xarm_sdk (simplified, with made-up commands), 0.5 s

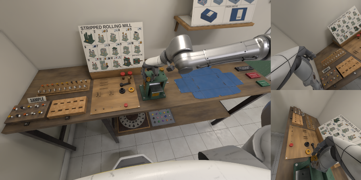R 536 -154 175, -1 0 -100, 60 80 -1, 16, tips 16 34 134, 27 66 136, 6 66 135, -11 45 61. L 435 516 446, 0 0 -100, -100 0 0, 104, tips 9 10 133, 25 -112 135, 6 -113 135, -11 -113 131. Base. Head -9 51. Camera 129 -11 601, 61 -10 -78, -16 -99 0
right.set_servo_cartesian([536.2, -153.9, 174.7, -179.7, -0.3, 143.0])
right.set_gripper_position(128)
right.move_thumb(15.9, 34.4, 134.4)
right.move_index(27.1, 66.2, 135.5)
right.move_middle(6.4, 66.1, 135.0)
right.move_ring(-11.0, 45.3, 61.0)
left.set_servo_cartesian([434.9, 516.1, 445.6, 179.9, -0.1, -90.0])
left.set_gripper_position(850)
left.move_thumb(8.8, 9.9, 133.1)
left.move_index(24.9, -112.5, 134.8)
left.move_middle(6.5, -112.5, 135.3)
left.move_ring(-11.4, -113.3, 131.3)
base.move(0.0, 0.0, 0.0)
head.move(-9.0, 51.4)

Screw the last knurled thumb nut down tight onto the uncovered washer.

right.set_servo_cartesian([534.8, -153.5, 175.1, -179.8, -0.1, 129.1])
right.set_gripper_position(0)
right.move_thumb(19.0, 71.0, 118.0)
right.move_index(22.5, 47.3, 127.4)
right.move_middle(5.9, 48.6, 126.3)
right.move_ring(-11.0, 46.6, 60.2)
left.set_servo_cartesian([434.6, 516.8, 445.3, 179.9, -0.1, -90.0])
